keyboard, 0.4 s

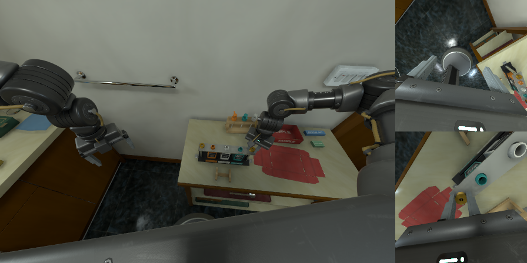R 282 586 348, 0 100 0, -81 0 59, 25. L -304 436 239, 0 100 0, 81 0 58, 110. Camera 1538, 0 78 62, 100 0 0

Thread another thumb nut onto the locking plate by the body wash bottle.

R> f1 s4 x13
